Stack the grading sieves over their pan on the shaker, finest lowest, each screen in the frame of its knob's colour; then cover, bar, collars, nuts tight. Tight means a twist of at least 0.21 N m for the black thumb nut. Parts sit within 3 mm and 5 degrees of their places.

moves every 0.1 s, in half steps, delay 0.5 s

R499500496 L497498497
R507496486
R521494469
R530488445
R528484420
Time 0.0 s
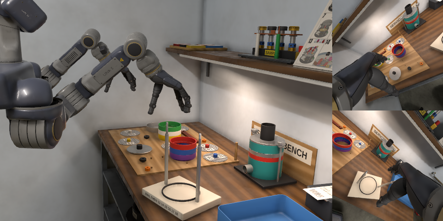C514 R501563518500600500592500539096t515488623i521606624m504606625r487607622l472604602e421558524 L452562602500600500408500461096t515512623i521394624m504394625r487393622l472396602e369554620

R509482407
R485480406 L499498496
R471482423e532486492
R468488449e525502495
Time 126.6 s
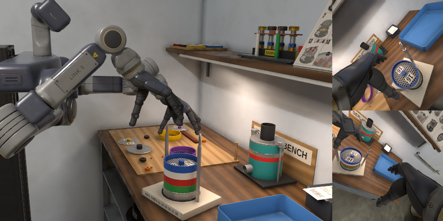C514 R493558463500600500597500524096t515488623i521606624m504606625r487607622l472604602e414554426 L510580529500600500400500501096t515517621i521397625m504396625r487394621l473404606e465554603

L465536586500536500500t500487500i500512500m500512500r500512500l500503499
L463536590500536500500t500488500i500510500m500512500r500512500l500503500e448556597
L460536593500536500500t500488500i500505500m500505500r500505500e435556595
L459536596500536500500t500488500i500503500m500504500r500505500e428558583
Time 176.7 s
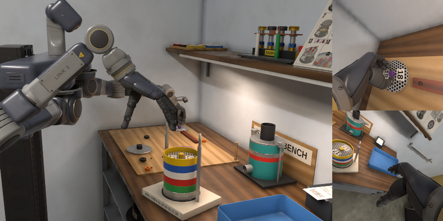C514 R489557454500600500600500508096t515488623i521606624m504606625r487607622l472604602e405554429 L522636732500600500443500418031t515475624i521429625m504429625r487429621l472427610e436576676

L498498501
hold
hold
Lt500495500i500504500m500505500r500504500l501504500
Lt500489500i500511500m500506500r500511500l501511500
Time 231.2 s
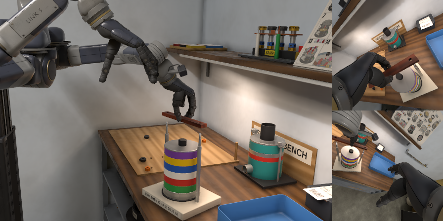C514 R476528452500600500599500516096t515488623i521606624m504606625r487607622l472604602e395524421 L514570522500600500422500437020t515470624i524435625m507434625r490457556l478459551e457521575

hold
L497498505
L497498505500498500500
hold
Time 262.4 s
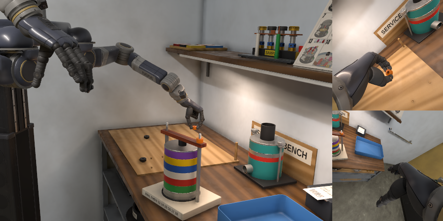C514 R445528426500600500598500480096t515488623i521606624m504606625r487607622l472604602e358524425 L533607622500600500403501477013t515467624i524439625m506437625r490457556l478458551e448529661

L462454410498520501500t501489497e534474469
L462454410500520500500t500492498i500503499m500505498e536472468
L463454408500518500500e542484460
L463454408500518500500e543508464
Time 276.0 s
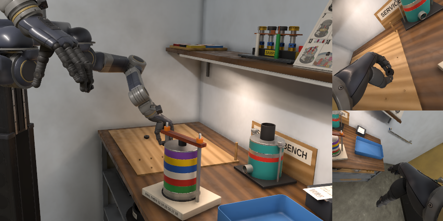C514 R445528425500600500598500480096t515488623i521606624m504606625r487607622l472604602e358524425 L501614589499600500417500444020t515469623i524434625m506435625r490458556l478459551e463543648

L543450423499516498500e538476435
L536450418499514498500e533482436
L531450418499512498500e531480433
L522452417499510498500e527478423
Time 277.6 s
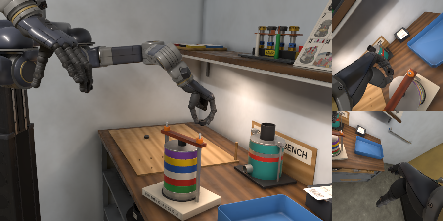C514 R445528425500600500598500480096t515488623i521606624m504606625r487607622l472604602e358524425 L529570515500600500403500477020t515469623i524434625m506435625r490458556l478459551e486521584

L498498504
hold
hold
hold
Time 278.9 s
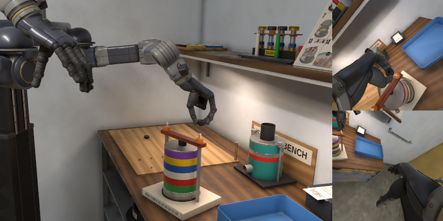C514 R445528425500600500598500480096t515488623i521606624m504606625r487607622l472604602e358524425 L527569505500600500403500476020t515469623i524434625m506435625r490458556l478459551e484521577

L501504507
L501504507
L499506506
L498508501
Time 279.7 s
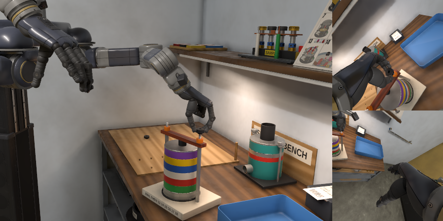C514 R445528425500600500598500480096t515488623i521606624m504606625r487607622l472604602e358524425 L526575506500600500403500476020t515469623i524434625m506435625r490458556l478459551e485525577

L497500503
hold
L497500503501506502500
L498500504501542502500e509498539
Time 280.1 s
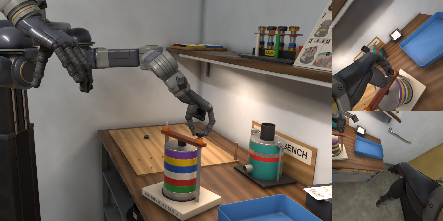C514 R445528425500600500598500480096t515488623i521606624m504606625r487607622l472604602e358524425 L526578505500600500403500476020t515469623i524434625m506435625r490458556l478459551e485526577

L500500503500580500500
Re502502499 L499500506498596501500e511508589
L499500506498598501500
L500500503500592500500t502471488i497519494l500500499e502520563
L498500501500586500500e498516545
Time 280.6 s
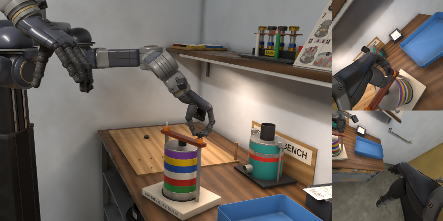C514 R445528425500600500598500480096t515488623i521606624m504606625r487607622l472604602e358524425 L526578506500600500402500478020t515469623i524433625m506435625r490458556l478459551e485526578

L498498501498582501500
L500498503498580501500
L500498503500580500500
L498498501499584498500e500524466
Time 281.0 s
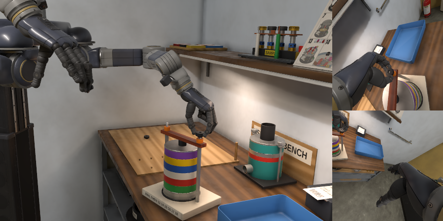C514 R445528425500600500598500480096t515488623i521606624m504606625r487607622l472604602e358524425 L527578506500600501410500543020t515469623i524434625m506435625r490458556l478459551e487528595

L498498501499586498500
L498498501499578498500
L498498501500568500500
L498498501502564499500
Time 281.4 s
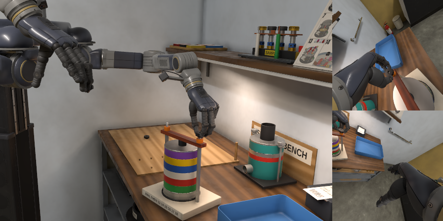C514 R445528425500600500598500480096t515488623i521606624m504606625r487607622l472604602e358524425 L527578506500600500459499591020t515470624i523434625m506435625r490457556l478459551e487536600

L496498501500548497500
hold
Lt502469487i499517494m500513494r500499500
hold
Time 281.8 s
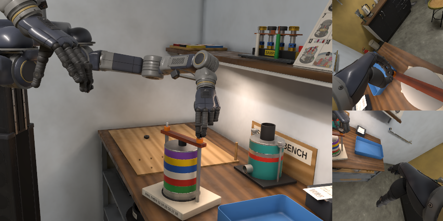C514 R445528425500600500598500480096t515488623i521606624m504606625r487607622l472604602e358524425 L527578506500600500518500598020t515470624i523434625m506436625r490457556l478459551e486537587

Lt502470488i498516494
L497498503500498500500t501485496i498508498m500506498
L497498503500492500500t501500500i499500500m499500500r500501500
L498498501502474499500t501501500i500498500m500499500e506504539
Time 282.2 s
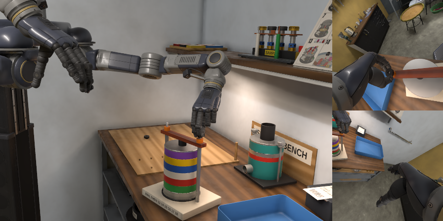C514 R445528425500600500598500480096t515488623i521606624m504606625r487607622l472604602e358524425 L527578506500600500544500590020t515470624i523435625m506436624r490457556l478459551e485534578

L498500501502450499500t501502500i500497500m500497500
L497500505500436500500t501502499i500496500m500496500
L497498505497428500500i500496500
L497496503499420498500t501501500i500499500
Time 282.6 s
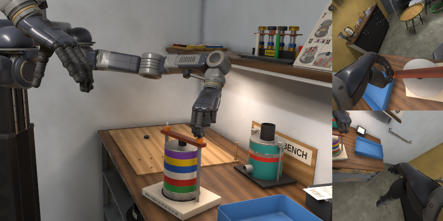C514 R445528425500600500598500480096t515488623i521606624m504606625r487607622l472604602e358524425 L527578506500600500543500590020t513471624i523435625m506436625r490457556l478459550e485534578

L496498501500418500500t501502500m500499500r500501504l501502502e500474544
L496498501498420501500l501502505
L498498501498420501500t500501500i500499500m500499500r500501507l500501504
L498500501500418500500r500501505l500501506
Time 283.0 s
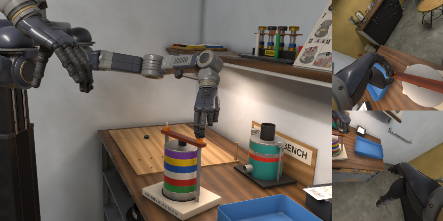C514 R445528425500600500598500480096t515488623i521606624m504606625r487607622l472604602e358524425 L527578505500600501512499599027t514475624i523432625m506433625r490458556l478459550e487537591

L497498503500416500500r500501505
L497498503500410500500r500500502
L498498501500406500500r500500502
L500498500499404498500l501500501
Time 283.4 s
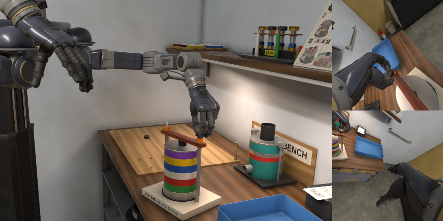C514 R445528425500600500598500480096t515488623i521606624m504606625r487607622l472604602e358524425 L527578506500600501453500588031t515476624i523431625m506431625r490459559l479460553e487532601

L498498501499404498500e487492405
L497500503500404500500
L498500504501404502500
L497500503501414502500
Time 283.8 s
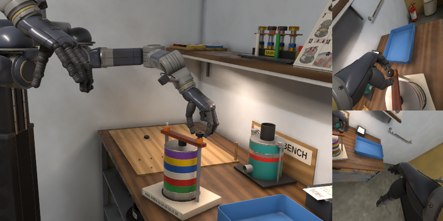C514 R445528425500600500598500480096t515488623i521606624m504606625r487607622l472604602e358524425 L527578506500600501410499543032t515477624i523429625m506430625r490460565l478461559e487526595

L497500503500426500500
L497502503500436500500
L495500504500460500500
L495498504500486500500
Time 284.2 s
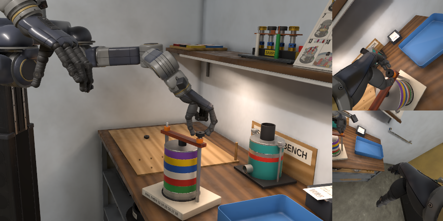C514 R445528425500600500598500480096t515488623i521606624m504606625r487607622l472604602e358524425 L527578505500600500407500463032t515477624i523429625m506430625r490460566l479461559e483525570

hold
hold
L498500504500504500500t500498500i501502500m500503500
L498500504500508500500t500490500i501510500m500510500
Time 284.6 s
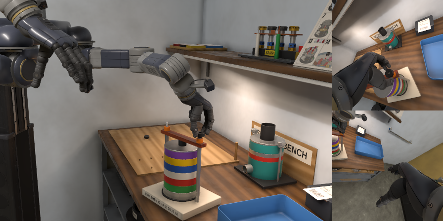C514 R445528425500600500598500480096t515488623i521606624m504606625r487607622l472604602e358524425 L527578505500600500436500423032t515477624i523429625m506430625r490460566l479461559e476527555

L497498503500514500500t501493499i500503499m500503499r500500499l500499499e509490514
L497498503500522500500t502483495i499507498m500507497r500500497l500499498
L498498504500546500500t503472489i498512495m500513493l500500497
L498496504498570501500t503471488i498515495m500515493r500500497l501500497
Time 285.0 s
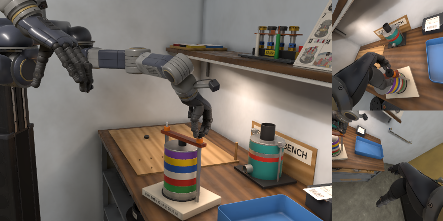C514 R445528425500600500598500480096t515488623i521606624m504606625r487607622l472604602e358524425 L527578505500600500441500419032t515477624i523429625m506430625r490460566l479461559e474527553

L499496506498584501500t501477492i498512496m500513495r500500497
L501496504497596500500t501476491i498513496m500514495r500500497l501499498e534496601
L500496503499604498500t502472489i497514496m499515494r500500497l500500498
L498498504500608500500t502470488i497515496r500500497l500500498e517508603
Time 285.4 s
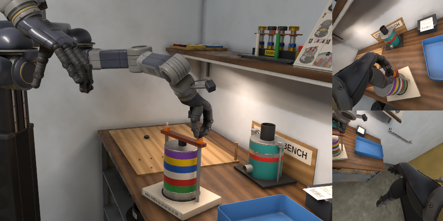C514 R445528425500600500598500480096t515488623i521606624m504606625r487607622l472604602e358524425 L527578505500600501429500429022t516470623i524434625m506434625r490460564l479461558e479525561

L500498503498604501500l500500498
Re500500500 L500498503497594500500i498516495r500499497l500499498e503514573
Re502502499 L500498503497588500500e499512552
L500498503500584500500
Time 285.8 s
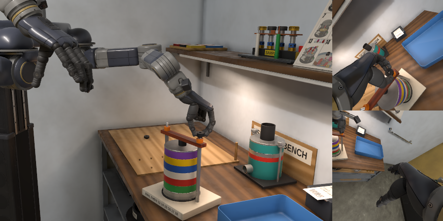C514 R445528425500600500598500480096t515488623i521606624m504606625r487607622l472604602e358524425 L527578505499600501402500479020t516470623i524435624m506435624r490460561l479460555e485524578

L500498503500580500500t501471488r499499499l500499499
L500498503497580500500i497515495
L500498503497582500500t500474490i498513496m501513495r499499499
L500498503500582500500t500476491i498512496m501512495r500498499e499520454
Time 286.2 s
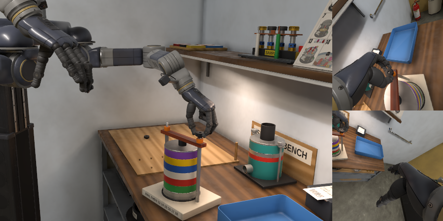C514 R445528425500600500598500480096t515488623i521606624m504606625r487607622l472604602e358524425 L527578506500600501415499553020t516470624i524435625m505435624r491460558l479460552e487527597

L498498501500578500500t500472488i498514495m501514494
L498498501499570498500t501470487i497515494m500515493
L500498503499564498500i497515495
L498498501500556497500
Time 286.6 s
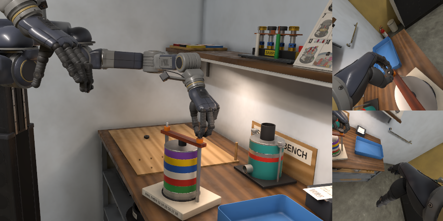C514 R445528425500600500598500480096t515488623i521606624m504606625r487607622l472604602e358524425 L527578506500600500470500595020t516470624i524435625m505435624r490458556l478459551e487536599

L498498501502532499500
hold
hold
L497498503500496497500t500473490i498513496m500513495
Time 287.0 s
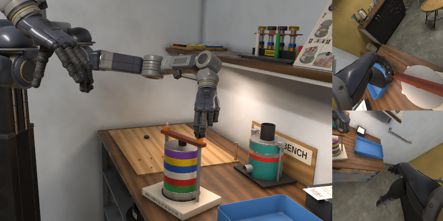C514 R445528425500600500598500480096t515488623i521606624m504606625r487607622l472604602e358524425 L527578506500600500519500598020t515470624i524435625m506435625r490457556l478459551e487537589

L497498503500486497500t500487496i499506498m500506498
L498498501502464499500t500501500i500499500m500499500e507506556
L498498501500442500500t501502500i500498500m500499500
L498498504500430500500t501502500i500497500m500497500
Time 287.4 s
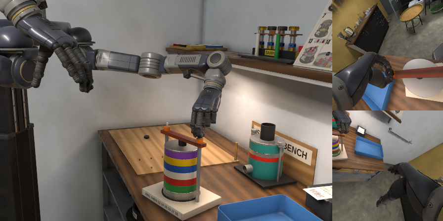C514 R445528425500600500598500480096t515488623i521606624m504606625r487607622l472604602e358524425 L527578506499600500544500590020t515470624i524435625m506435624r490457556l478459551e485534577

L498498504500424500500t501502500i500497500m500496500
L497498503499420498500m500498500
L496498501499418498500i499500500e501466536
L496498501498420501500t500502500i499500500r500502502l500501501
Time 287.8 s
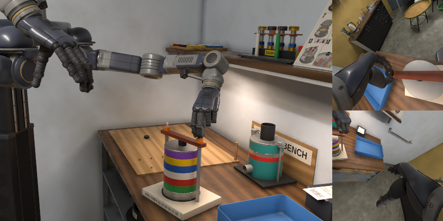C514 R445528425500600500598500480096t515488623i521606624m504606625r487607622l472604602e358524425 L527578506500600501532499595022t515472624i524434625m506434625r490457556l478459551e486535584

L497498503498420501500m500499500r500501504l500501503
L497500503500416500500i500499500m501499500r500502507l501503504
L498498501500414500500l501501505
L498498501500410500500r500500504
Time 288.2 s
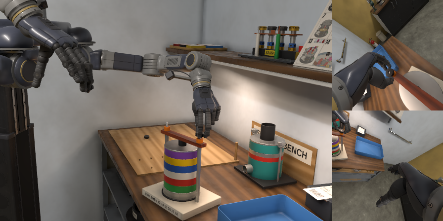C514 R445528425500600500598500480096t515488623i521606624m504606625r487607622l472604602e358524425 L527578506501600501468499595029t515475624i524431625m506431625r490457556l478459551e487533601

L498498501500406500500r500500502l500500502
L498498501500404500500r500500502l500500502e489488411
L498498501500404500500
L498498501500402500500r500500502l500500502
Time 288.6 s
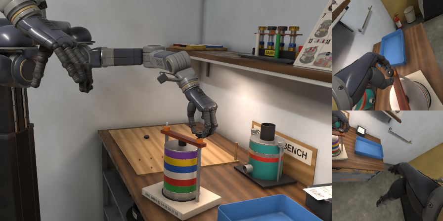C514 R445528425500600500598500480096t515488623i521606624m504606625r487607622l472604602e358524425 L527578506500600501424500565030t515476624i523431625m506430625r490459560l478460554e487526600

L497500503500406500500r500501501e466510396
L495500504500418500500
L495500504501430502500
L495502504501444502500
